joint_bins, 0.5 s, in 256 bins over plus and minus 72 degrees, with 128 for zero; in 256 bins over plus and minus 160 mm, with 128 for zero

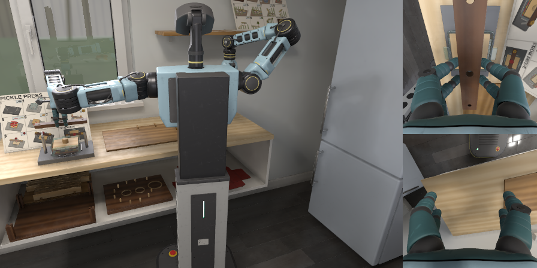R joints -7 136 28 126 -43 76 134, 348 -217 317, 0 0 -100, 0 100 0, 112, tips 19 -66 131, 19 66 131, -19 66 131, -19 -66 131. L joints 107 112 -100 93 -96 97 -7, 274 627 172, 0 0 -100, 98 22 0, 30, tips 18 23 130, 19 -23 131, -19 -23 130, -19 23 130. Torso joints 750. Base. Camera -1122 173 656, 91 -15 -38, -16 -99 1

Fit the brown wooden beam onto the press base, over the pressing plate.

128 128 128 128 128 128 128 255 128 128 128 128 128 128 128 128 128 128 128 128 127 128 124 128 128 123 128 34 128 128 128 128 128 128 128 128 128 128 128 128 128 128 128 128
